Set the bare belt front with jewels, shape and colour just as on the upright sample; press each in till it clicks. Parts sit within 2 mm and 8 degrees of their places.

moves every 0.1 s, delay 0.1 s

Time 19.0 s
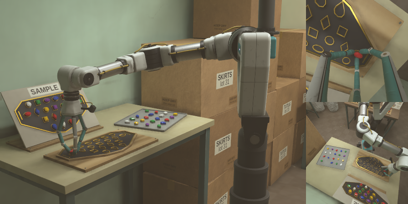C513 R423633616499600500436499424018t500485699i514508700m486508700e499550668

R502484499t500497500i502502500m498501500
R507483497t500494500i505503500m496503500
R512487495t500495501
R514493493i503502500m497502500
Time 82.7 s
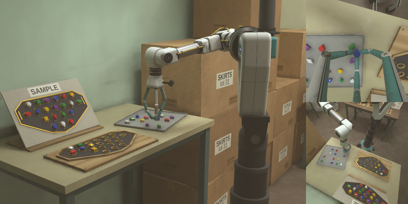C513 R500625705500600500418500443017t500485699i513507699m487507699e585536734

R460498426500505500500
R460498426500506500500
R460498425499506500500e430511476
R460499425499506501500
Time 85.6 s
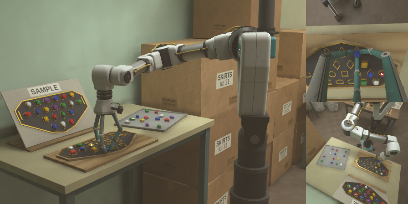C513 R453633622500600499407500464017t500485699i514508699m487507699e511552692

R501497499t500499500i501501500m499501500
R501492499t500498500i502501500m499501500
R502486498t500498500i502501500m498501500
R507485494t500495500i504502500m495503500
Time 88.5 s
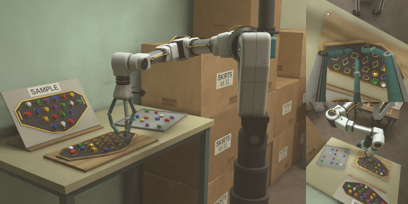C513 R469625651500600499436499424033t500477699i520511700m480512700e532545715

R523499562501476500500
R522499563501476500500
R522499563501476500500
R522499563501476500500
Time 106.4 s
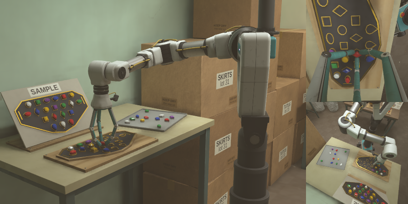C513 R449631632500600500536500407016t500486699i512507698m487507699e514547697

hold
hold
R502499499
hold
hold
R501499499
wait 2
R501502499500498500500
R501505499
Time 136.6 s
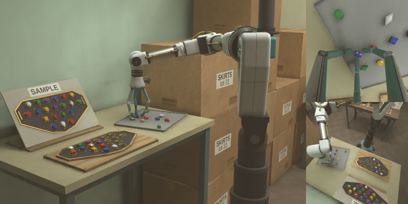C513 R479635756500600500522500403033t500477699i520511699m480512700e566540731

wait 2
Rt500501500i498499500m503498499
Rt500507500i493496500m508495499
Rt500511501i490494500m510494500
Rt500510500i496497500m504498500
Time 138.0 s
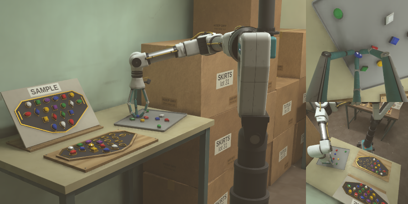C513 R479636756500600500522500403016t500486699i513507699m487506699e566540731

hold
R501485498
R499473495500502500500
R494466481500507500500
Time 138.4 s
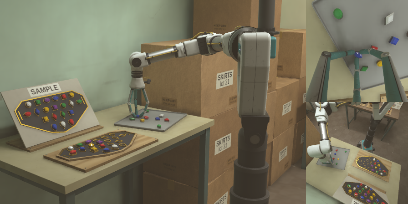C513 R479635756500600500522500403016t500486699i513507699m487507699e566540731

R488469464500512500500
R480478444500515500500m510497497
R474487430500517500500e480499495
R472494422500518500500e472501492
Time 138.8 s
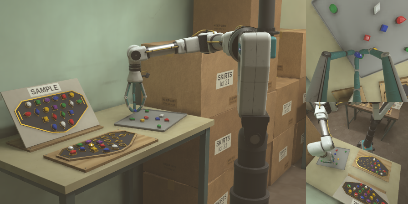C513 R475626746500600500512500401016t500486699i513507699m487507699e566538732

R471497419500518500500e468502490
R471498418500518500500e464505487
R471499418500518500500e462505485
R471499418499518500500
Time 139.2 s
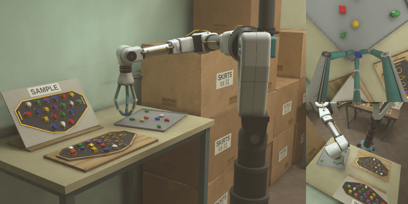C513 R465625721500600501492501400016t500486699i513507699m487507699e556539729

R470499418499518500500
R470498418499518500500
R470498418499518500500e452507471
R471498418500518500500e453506468
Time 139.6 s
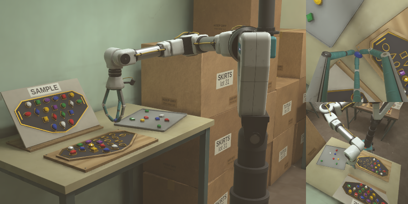C513 R455625695500600500472500404016t500486699i513507699m487507699e542541722

R471499420500518501500e452506464
R474502426500517501500e457507464
R477507436500517501500t500503499i490498496m511498496e463508466
R484513453499515500500
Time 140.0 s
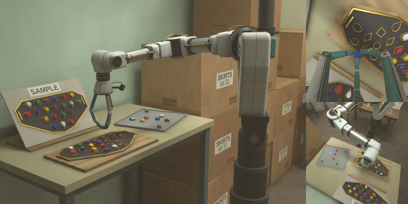C513 R445625669500600500453500412016t500486699i513507699m487507699e526543711

R490516469499513500500
R495513483i490498497m510497497
R498506492500504501500
hold
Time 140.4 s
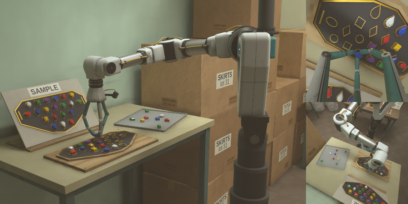C513 R440630656500600500440500420016t500486699i513508699m488508699e519545703

hold
hold
Rt500502500
R501499499
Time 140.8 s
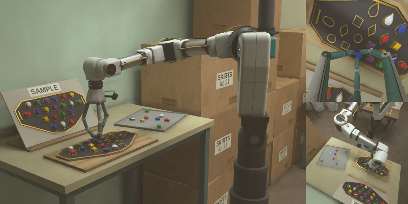C513 R440630656500600500439500421016t500486698i513508699m487508699e519546703

hold
R502500500
Rt500502499
hold
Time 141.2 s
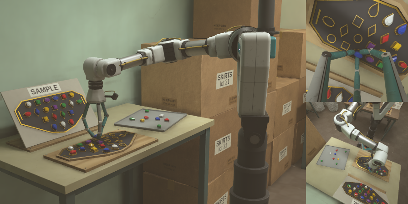C513 R440631656500600500439500421017t500486699i513508699m487508699e519546703

hold
hold
R501501498
R501504498
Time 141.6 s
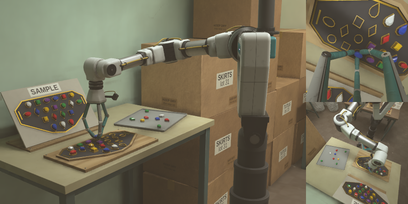C513 R440631656500600500439500421017t500486699i513508699m487508699e519546703

R501507498m511497497
R501507499
hold
R501502499
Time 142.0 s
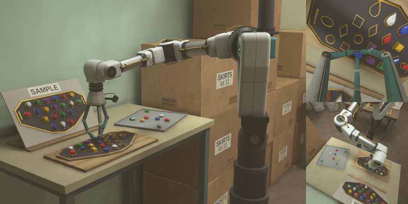C513 R440633656500600500439500421016t500486699i513508699m488508699e519547703

hold
hold
R502501499t500501500i495499499m505499499
R502500499t500501500i499500500m500500501
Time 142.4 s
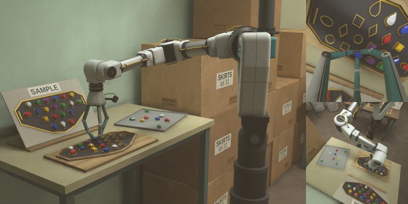C513 R440633656499600500439499421016t500486699i513508699m488507699e519547703

Rt500499500i501501500m499501500
R501498499t500498500i501501500m498501500
R501493499t500497500i502501500m498502500
R502486499t500497500i502502500m498501500
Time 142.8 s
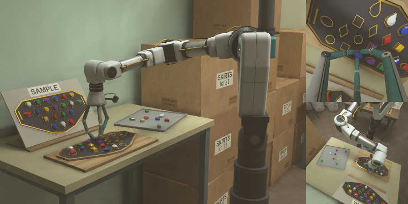C513 R440633656500600500439500421020t500484699i515509699m485508699e519547703

R507484497t500495500i504502500m495503500
R512488495t500495500
R515494494
R514499494
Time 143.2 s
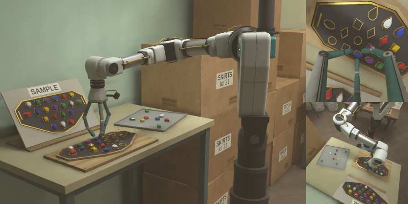C513 R442629655499600500439499421031t500478699i519511699m481511699e520546704

R510504496
R506509498i501500500
R503511498
R502513499m500500501
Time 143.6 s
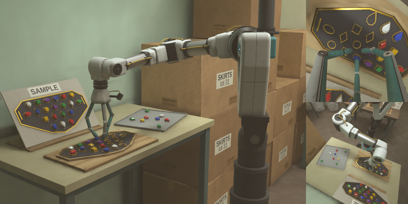C513 R445630654499600500439499421032t500477699i519511699m481511698e521546705

R503513499
R503512499500500498500m499501503
Rm498502504
hold
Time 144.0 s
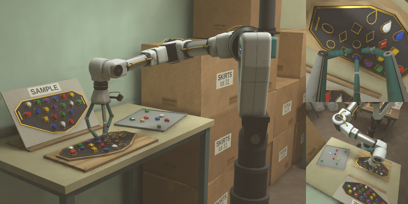C513 R444631654498600500439499421031t500477699i520511699m482510697e521547705

Rm497503505
hold
R505504501m496504506
R506493504500499497500e503493504
R509486515500497497500m495504505e508489510
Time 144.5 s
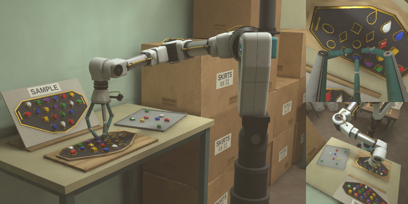C513 R445630654498600500439499421031t500477699i520511699m482511699e521547705

R513482531500495498500e518487519
R517482549500494499500m499499500e530488528
R522487563500493500500m502498497e539490533
R524493572500493500500m503498497e543492533
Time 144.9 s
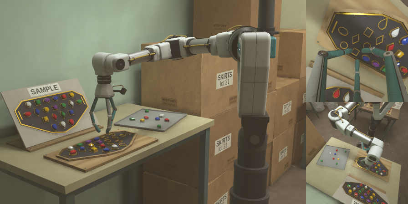C513 R449626665500600500443500418035t500477699i520511699m478514702e526544711

R525497576500493500500
R526498578500493499500
R527498578501493499500
R526498578501493500500
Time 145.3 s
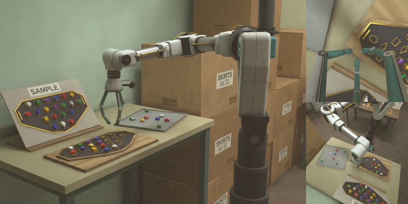C513 R457625690500600499450499413032t500477699i520511699m480512700e541541721

R526498578501492500500
R526498579501492500500e535494515
R526499578501493500500e531494512
R524501574500493500500e526495509
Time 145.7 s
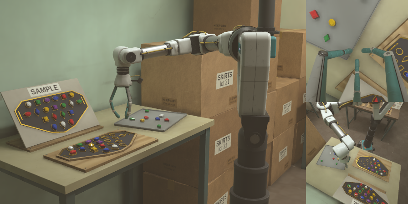C513 R465625717500600500458500409032t500477699i520511699m480512700e555540728

R523505566500493500500e521498507
R518510552501493500500
R513515536501494500500
R508515520
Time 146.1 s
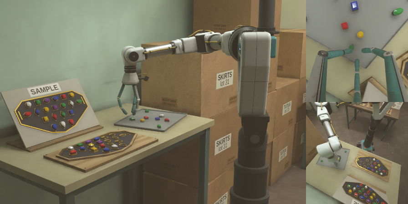C513 R472627738500600500465500406032t500477699i520511699m480512700e563538731

R505510509501498500500
R502504503
hold
hold
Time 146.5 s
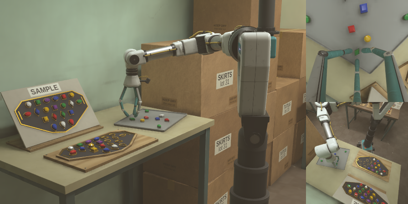C513 R473631742500600500468500405032t500477699i520511699m480512700e563539731

hold
R501505498
R501510498500501500500
R501513499
R501512499
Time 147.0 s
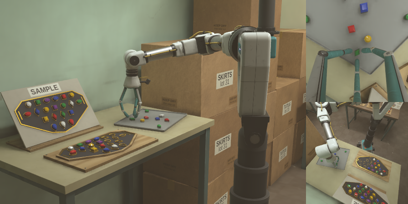C513 R473633742500600500468500405032t500477699i520511699m480512700e563540731

hold
R501503499
hold
hold
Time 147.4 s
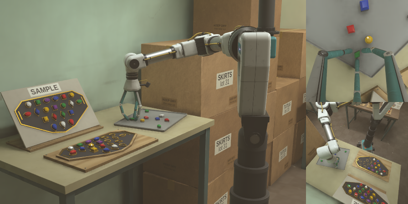C513 R473636742500600500467500406032t500477699i520511699m480512700e563541730

hold
hold
Rt500504501i495498500m505496500
Rt500510501i490495500m510494500
Rt500511500i490495500m510494500
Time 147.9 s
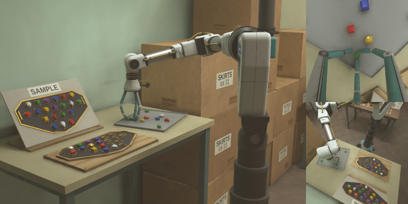C513 R473636742500600500467500406027t500480700i517510699m483510700e563541730

Rt500504498i495497498m506497498
Rt500507497i491494496m509494496
hold
hold
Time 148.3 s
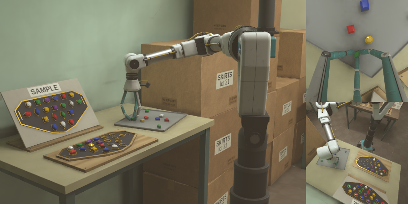C513 R473636742500600500467500406015t500485699i512507699m488507699e563541730

hold
R501486498
R500474495
R498467481500502500500
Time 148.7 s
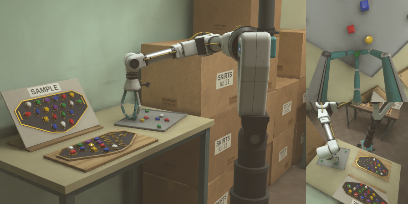C513 R473634742500600500467500406015t500485699i512507699m488507699e563541731

R495468464500504500500
R491477445500505500500
R489486432500505500500e485498496
R488493423500505500500e480500494
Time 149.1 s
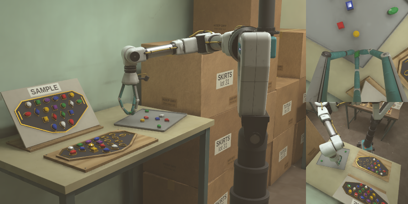C513 R471626730500600500463500407015t500485699i512507699m488507699e563539731

R488497419500505500500e476501492
R488498418500506500500
R487499418499506500500i493494497
R487499418499506500500
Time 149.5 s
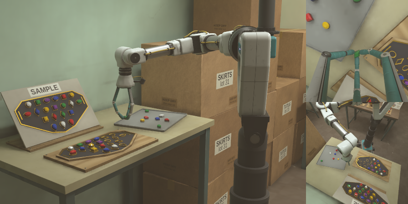C513 R466625704500600501457501409015t500485699i512507699m488507699e556539728

R487499418499506500500e462506482
R488499418499505500500e460505479
R488498419500505500500
R488499419500505500500
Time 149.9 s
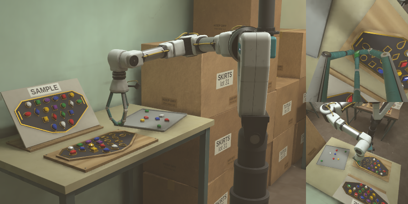C513 R462625678500600500452500412015t500485699i512507699m489507699e543541723

R488500420499506500500
R489503426499506500500
R491507437499505500500e465507470
R493513453500504500500e475509476
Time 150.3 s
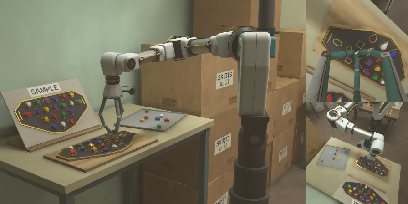C513 R457626652500600500446500416015t500485699i512507699m489507699e529544713

R496516469500504501500e485510484
R498513483
hold
hold
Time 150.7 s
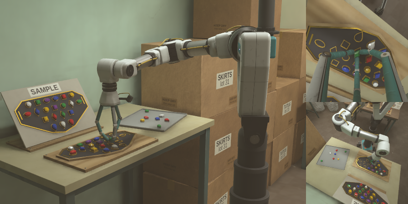C513 R456630643500600500443500418015t500485699i512507699m489507699e522547706

hold
hold
R501502499500501500500
R501505499500502500500
R501508499i493493497m507494497
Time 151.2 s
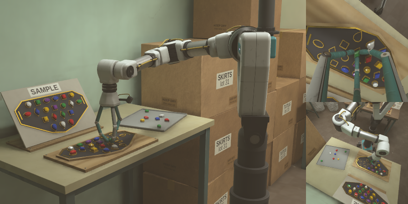C513 R456631642500600500442500418015t500485699i512507699m489507699e522547706

R501507499
R501505499
hold
hold
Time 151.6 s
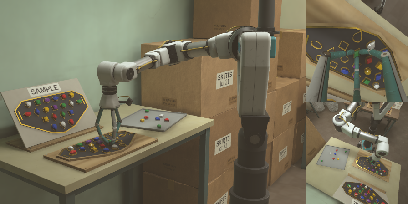C513 R455633642499600500441500419015t500485699i512506699m489506699e522548705

R502501499t500505498i495496498m505496498
Rt500502500i498499500m502499500
R502500499t500499500i501500500m499500500
R502498499t500499500i501501500m499501500
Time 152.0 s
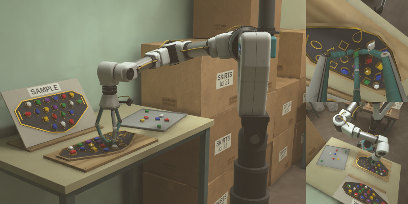C513 R455633642499600500441499419016t500484700i512506699m489506699e522549705

R501493499t500498500i502501500m498501500
R502487499t500498500i502501500m498501500
R508485498t500495500i505503500m494503500
R515488498m494504501
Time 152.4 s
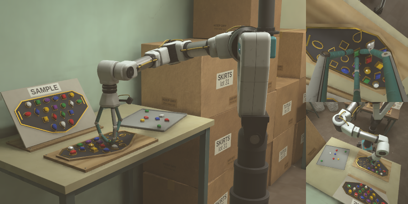C513 R456631642500600500441500419021t500481700i515508699m486507699e522548705

R518493498i504503501
R516498498t500499500
R511504498m499501500
R506510498
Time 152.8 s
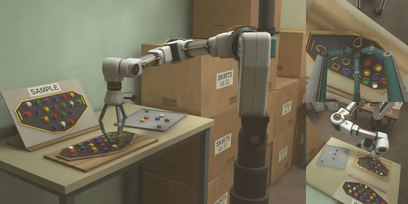C513 R461629642499600500441500419032t500477700i519511700m481511700e524547708

R503512498
R503513499
R503513499
Rm499502503
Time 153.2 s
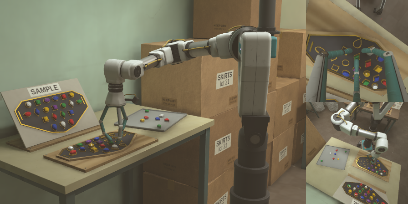C513 R461631642498600500441499419031t500477700i519511700m481510697e525548708

Rm499503504
Rm498504505
hold
Rm497505506
R505504501
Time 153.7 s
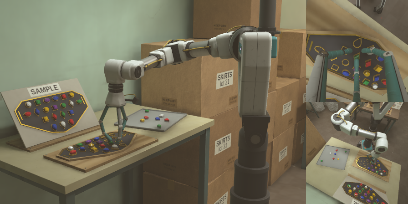C513 R460631642497600500441498419031t500477700i519511700m482509697e525548708

R506492505m496506506e502492504
R508485518500498497500m496506505e511488512
R510482536500497498500e522485521
R513482555500497499500m500499499
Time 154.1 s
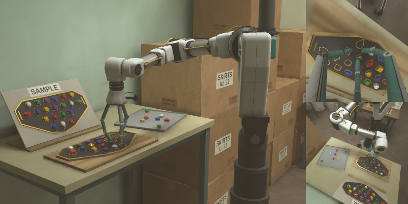C513 R462629645499600500442500419035t500477700i519511700m478515703e526547710

R516487570500496499500m502497497
R518494580500496499500m502496497
R519497585500496499500
R520499586501496500500e554491528
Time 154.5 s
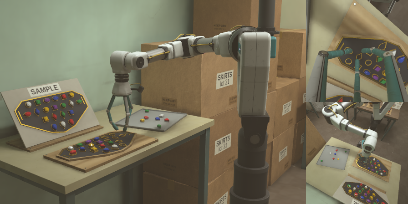C513 R467625668500600500446500416032t500477700i519511700m480512700e539543720

R520498587501496500500e552489524
R519498587501495500500
R519498587501495500500
R519499586501496500500
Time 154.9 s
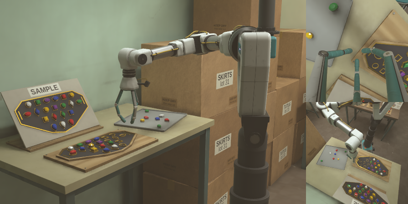C513 R473625697500600500450500413032t500477700i519511700m480511700e557540729

R520499586501496500500
R519498587501496500500
R519498587501496500500
R519498587500496500500
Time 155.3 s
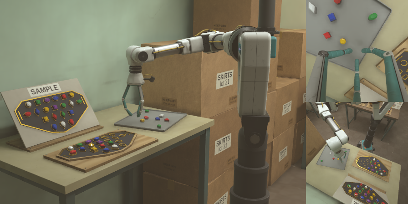C513 R479625726500600500454500411032t500477700i519511700m480511700e569538732

R520498587500496500500e512497502
R520498587501496500500e503497501
R520498586501495500500e497498499
R518500581501495501500e490501498
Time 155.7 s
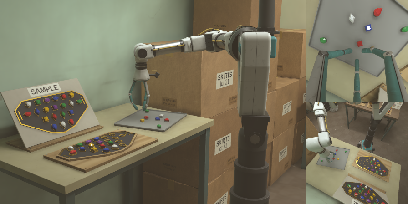C513 R485625755500600499458499409032t500477700i519511700m480511700e574537733

R516504573501496501500e482504497
R513509558502496500500
R510515540502497500500
R506515523
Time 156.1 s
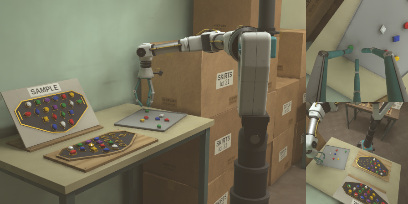C513 R490627778500600499463499407032t500477700i519511700m480511700e570537733

hold
R502504503501499500500
hold
hold
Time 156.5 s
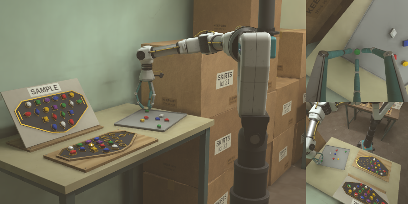C513 R491631783500600500464500407032t500477700i519511700m480511700e567539732

hold
R502504498
R502510498
R501513498
R501512498
